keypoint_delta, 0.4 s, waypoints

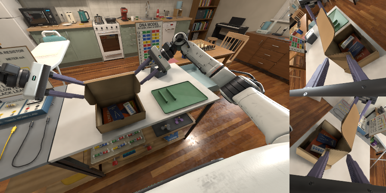R -33 306 440, -75 64 -17, -54 -44 72, 55. L -294 304 338, 67 64 39, 10 44 -89, 56. Base. Head -17 46. Camera 519, 0 72 70, 100 0 0

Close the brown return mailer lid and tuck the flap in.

R493511466486500525494486508 L530512479491500530496486512 B500500500 E500499
